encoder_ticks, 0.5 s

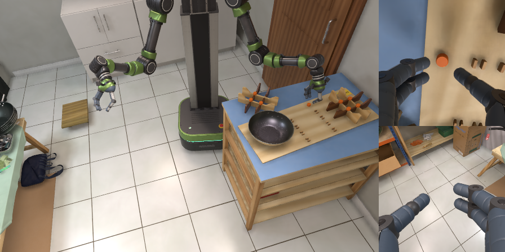R joints 42 26 102 60 -94 65, 645 -525 268, 79 -20 -57, -25 -97 0, 32, tips 0 -25 146, 12 24 147, -12 24 147. L joints 49 23 89 15 -77 156, 476 629 66, -5 -2 -100, 92 40 -5, 32, tips 0 25 145, 12 -24 147, -12 -24 147. Torso joints 572. Base. Camera 1598 -10 1206, -65 -6 -76, 1 100 -8
2523,2347,3208,2726,981,2791,32,0,-25,146,12,24,147,-12,24,147,2600,2306,3059,2221,1167,3824,32,0,25,145,12,-24,147,-12,-24,147,572,0,0,2048

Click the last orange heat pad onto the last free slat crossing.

2523,2347,3208,2726,981,2791,32,0,-25,146,12,24,147,-12,24,147,2599,2294,3022,2223,1214,3812,32,0,25,145,12,-24,147,-12,-25,147,572,0,0,2048
